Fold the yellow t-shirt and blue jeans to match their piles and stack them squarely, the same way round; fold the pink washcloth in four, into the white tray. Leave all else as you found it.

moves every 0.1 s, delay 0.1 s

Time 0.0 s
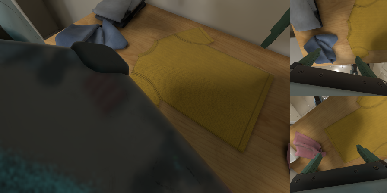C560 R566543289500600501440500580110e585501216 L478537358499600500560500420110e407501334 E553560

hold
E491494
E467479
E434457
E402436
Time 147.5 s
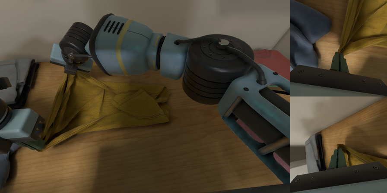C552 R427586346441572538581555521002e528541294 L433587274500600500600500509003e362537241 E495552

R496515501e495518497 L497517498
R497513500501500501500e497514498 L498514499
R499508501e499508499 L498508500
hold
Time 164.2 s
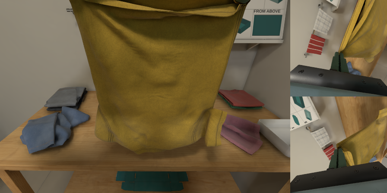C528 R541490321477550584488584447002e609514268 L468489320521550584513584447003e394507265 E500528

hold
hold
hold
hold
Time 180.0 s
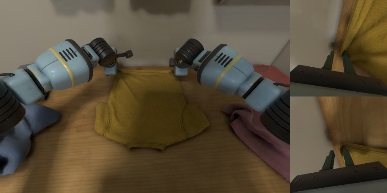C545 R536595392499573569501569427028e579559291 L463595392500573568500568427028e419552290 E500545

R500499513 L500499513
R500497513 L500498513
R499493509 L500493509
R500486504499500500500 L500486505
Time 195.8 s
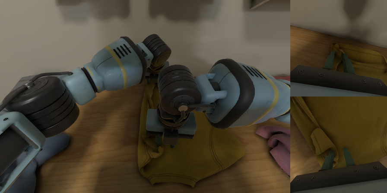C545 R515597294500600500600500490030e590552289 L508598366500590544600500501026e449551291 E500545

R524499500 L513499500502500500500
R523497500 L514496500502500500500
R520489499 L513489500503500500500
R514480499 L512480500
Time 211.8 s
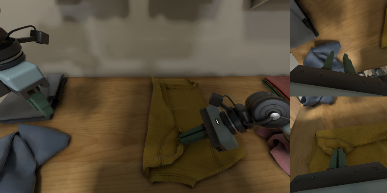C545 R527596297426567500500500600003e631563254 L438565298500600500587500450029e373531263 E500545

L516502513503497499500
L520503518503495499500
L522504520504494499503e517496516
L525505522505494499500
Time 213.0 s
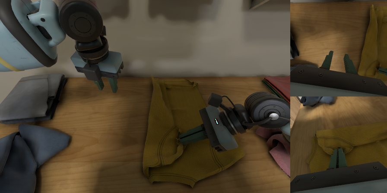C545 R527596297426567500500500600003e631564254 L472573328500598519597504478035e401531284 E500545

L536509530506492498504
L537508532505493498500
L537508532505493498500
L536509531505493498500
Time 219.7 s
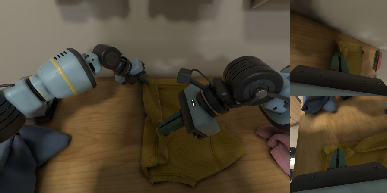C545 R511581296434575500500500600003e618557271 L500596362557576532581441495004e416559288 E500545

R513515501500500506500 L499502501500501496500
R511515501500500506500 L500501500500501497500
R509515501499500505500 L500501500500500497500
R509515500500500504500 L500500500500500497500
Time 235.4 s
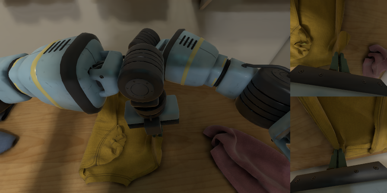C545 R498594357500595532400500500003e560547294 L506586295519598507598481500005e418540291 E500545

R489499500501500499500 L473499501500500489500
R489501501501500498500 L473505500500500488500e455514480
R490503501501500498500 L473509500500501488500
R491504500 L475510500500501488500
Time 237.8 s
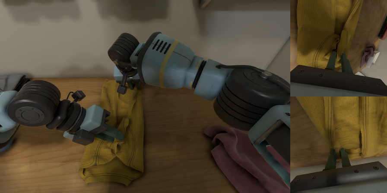C545 R489595357507593536400507501019e548546293 L480593295561579507579439499019e374557263 E500545

R500489496500501501500 L493490499
R501490495500503501500 L494492499499501501507
R502493494499507503500 L495493499499501504500
R504495494498512506503 L496495498498500506507
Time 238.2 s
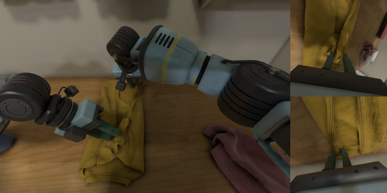C545 R489591355507593536400506503019e549544293 L477588294561579506579439499030e372555261 E500545

R506496494497514507500 L497496498497500507500
R506496495497514507500 L498497498497501508508e506489510
R508496493498514507500 L498497497497501508500
R511496491498515507500 L498497497497501508507
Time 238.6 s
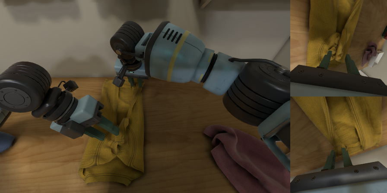C545 R491589352504595531403497522022e553544294 L475586294552585503585448500045e375551265 E500545

R512496491498515508500 L498498497497501508500
R512497491497515508503 L498498496498501508508
R512498491497514507500 L498498496498500508500
R512497491498514507503 L498498496497501508507
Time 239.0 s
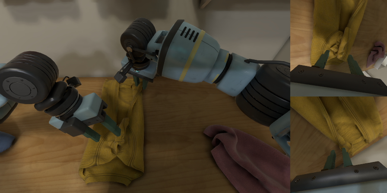C545 R496587348500596528411487544022e561545294 L474585292542591499591458501060e378548269 E500545

R512498491498515507500e519510498 L499499496497501507500
R513498492497515507500 L499499496497501507507
R511499492496515507500 L499500496497500507500
R509499493496515507500 L500501496497500507507
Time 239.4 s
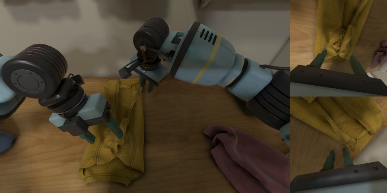C545 R501586345495597525425480563025e569549294 L473584290531595495595469501074e383545273 E500545

R509500493495516506503 L500501496498501507500
R509499493495516505500 L501501496498501506506
R508499493495515506500 L501503496498500506500
R508500494495515506500 L501504496498500506506
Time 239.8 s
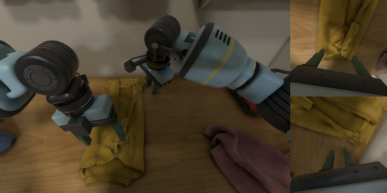C545 R505585341491598520444478580028e574551293 L473585289521597491598479502087e387543277 E500545

R508500494495515505500 L501504496498501505500
R508500494495514505500 L501504496497501505505
R507500495496513505500 L501505496498500505500
R506500495496513504500 L502505496498500505505
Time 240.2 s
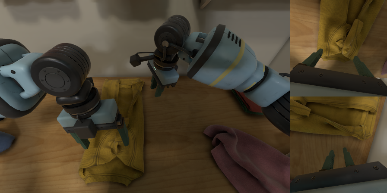C545 R509585339487598515466481592028e579554292 L474587287513598487599487502098e391542279 E500545

R506500495496512504500 L501505496498501505500
R506499495496512504500 L501505496498501504504
R506500496496511504500 L502505497499500504500
R505500496497509503500 L502505497499500504503
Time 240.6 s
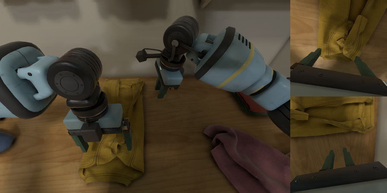C545 R512585336483598513485485598028e582556291 L474589285506599484600494501107e395542282 E500545

R504500497497508503500 L502504497499500503500
R504500497497508503500 L501504497499500503500
R503500498499505502500
R501500499500502501500
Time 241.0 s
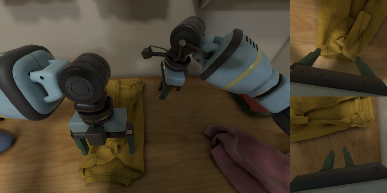C545 R514585335480597510499489599028e585557290 L475591284500599483600500501110e398543284 E500545

hold
hold
hold
L501503500
L501507500
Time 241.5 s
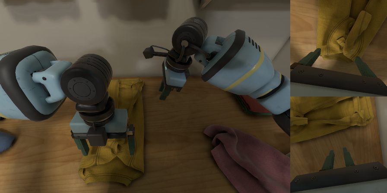C545 R514585335479597511501489599028e586558289 L475591284500599483600500501110e398543284 E500545

L501510499
L501511499
L501512499
L502512499
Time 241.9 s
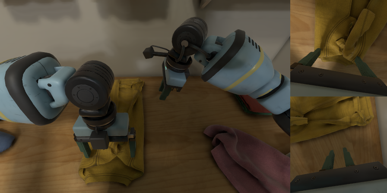C545 R514585335479597511501489599028e586558289 L475595284500599483600500501110e399545284 E500545

L502510500
L501508499e500501500
L500505496499500500500
L500501492
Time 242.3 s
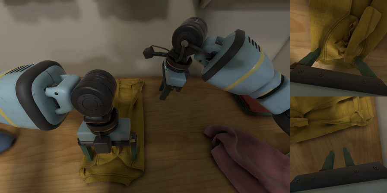C545 R514585335479597511501489599028e586558289 L476599283500599483600500501110e399547284 E500545

L500501489
L500501487
L500501485499500500500
L500501483
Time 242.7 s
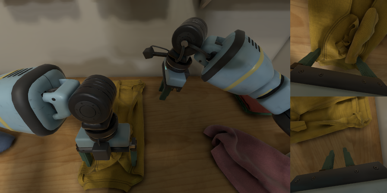C545 R514585335479597511501489599028e586558289 L476599279500598482600500501110e399547284 E500545

L500501483498500500500
L500501483
L500501483
L500501483499500500500
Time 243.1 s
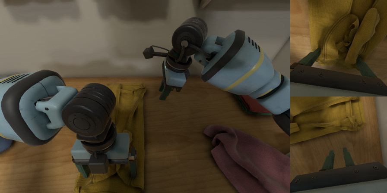C545 R514585335479597511501489599028e586558289 L476599272500598481600500501110e399548284 E500545

L500501484
L500501485
L500501488499500500500
L500501490
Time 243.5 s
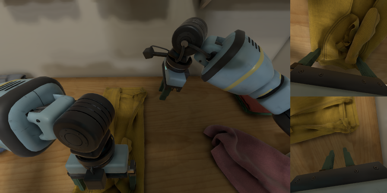C545 R514585335479597511501489599028e586558289 L476599266500598480600500501110e399548284 E500545

L500501494
L500501497
hold
hold
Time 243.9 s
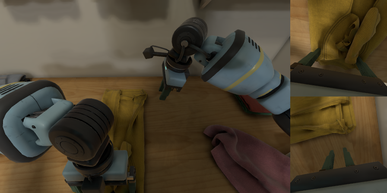C545 R514585335479597511501489599028e586558289 L476599263500598480600500501110e399549284 E500545

R498500502500500500503 L500497499500502499497
R496500503499500500504 L500492499500504498495
R494500503 L500489500501506497500e497491499
R494500504499500499500 L500488501501506497497
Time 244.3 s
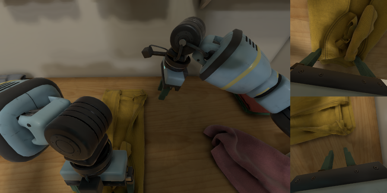C545 R513585336479597510501490600032e584557290 L476597263501598480600498497105e399548284 E500545

R493500505 L500488502501506497500
R492501504499500500503 L500488503502508496493
R492501504499500500500 L501489503503511495500
R493501505 L502491503504514494495
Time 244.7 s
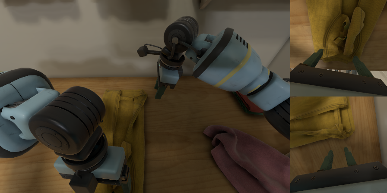C545 R510586337480598508501492600035e581557291 L476592264504598482599493485095e397545283 E500545

R494500504 L503493504504515494500
R495500503499499500500 L505495505504515494494
R496501503 L506496506504514495500
R497501503499500499503 L506496506504513495495
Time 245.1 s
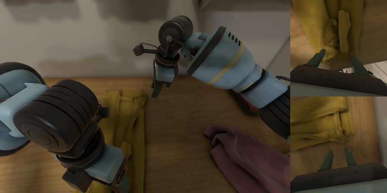C545 R507586339480598507500493600035e577556292 L478589266510599487592486463084e396545282 E500545

R496500502 L508496507504514495500
R496500502 L509497507504514495494
R496501502 L509497507504514494500
R496501502499500500500 L509497508504514494494
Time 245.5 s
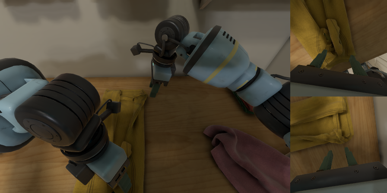C545 R506586340481598506500493600038e574555292 L481588269515598490581482444073e397545283 E500545

R496501502 L509497507504514495500
R496501502499500500503 L509498507504514495495
R497501502 L509499507505514494500e500501500
R497501502 L508499507505513494496
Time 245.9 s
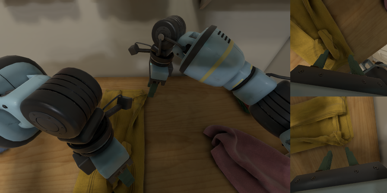C545 R504587341481598505500495600041e572555293 L485587272521597492565480427062e398547283 E500545

R497501502 L507499506504512495500
R497501502499500500500 L506499505504512496496
R497502502 L506500504504511497500
R496501502499500499500 L505500504504510497500
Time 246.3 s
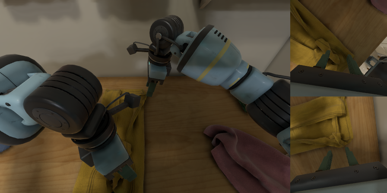C545 R503587342481598504500496600041e570554293 L488586274527596494548481414054e398547283 E500545

R497502502 L504501503504510497500
R497502501500500500503 L504502503504509497496
R497503501499500500500 L504503503504508498500
R497503502 L504503503505509498496
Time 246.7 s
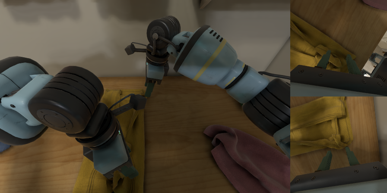C545 R501588343482598503500497600044e568554293 L490587276530595495535485407050e398549283 E500545

R496504502 L504505504506511497500
R496504502499500500500 L505507504507513497497
R496505502 L505508504507514497500
R497505502499500499500 L504508503506513497500
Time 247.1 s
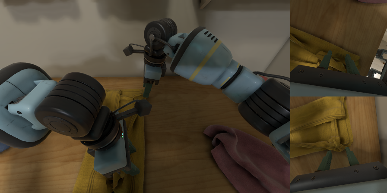C545 R499589343482598502500499600044e565554293 L493589277533594499517493402043e398551283 E500545

R497504501499500499500 L503508503505511497500
R497503501 L502508502505509497500
hold
L501501500501501500497
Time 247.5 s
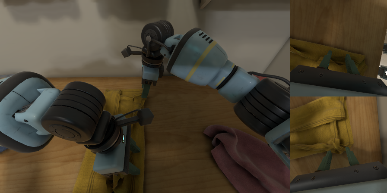C545 R498591344483599501500499600044e563554293 L494592278537593500501500400043e397554282 E500545

hold
L500500500500500500500
hold
hold
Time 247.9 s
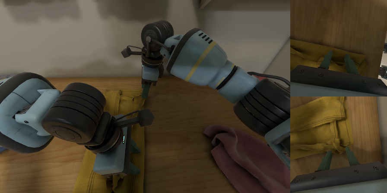C545 R498591344483598501500499600044e563554293 L494592279537593500501500400040e397554282 E500545

hold
R501504500 L501502500
R501508501 L501505501500500500503e500499500
R502511501 L501507501
R502512501 L500507501
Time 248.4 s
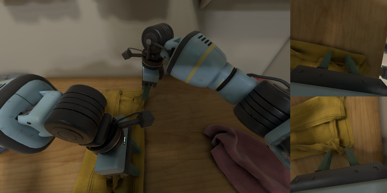C545 R499594344483599501500499600044e563555293 L494594279537593500501500400043e397554282 E500545

R502512501 L501506501
R502510501 L501505501
hold
R501502500
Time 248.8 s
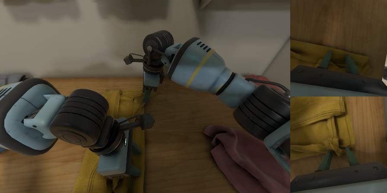C545 R499598344483599500500500600044e564557293 L494596279537593500501500400043e397556282 E500545

R500500500500500500490
hold
hold
R500500500500500500497
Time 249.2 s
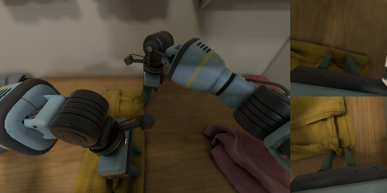C545 R499598345483599500500500600034e564558293 L494596279537593500501500400043e397556282 E500545

hold
hold
R500500500500500500490
hold
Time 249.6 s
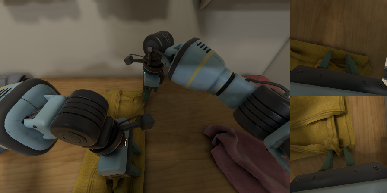C545 R499598345483599500500500600025e564558293 L494596279537593500501500400043e397556282 E500545

hold
hold
R500500500500500500490
hold
hold
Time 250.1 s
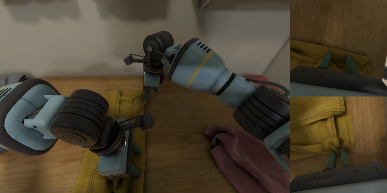C545 R499598344483599500500500600011e564558293 L494596279537593500501500400043e397556282 E500545

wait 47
R500500500500500500494
R500500500500500500494
R500500500500500500494
hold
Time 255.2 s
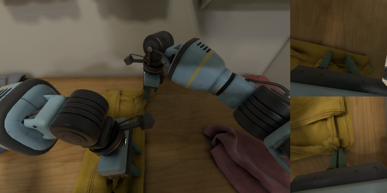C545 R499598344483599500500500600003e564558293 L494596279537593500501500400043e397556282 E500545

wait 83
R499497501 L497500500
R498494501 L494500500
R497492501 L492500500
R496493502 L491500500
R495493503 L489499500
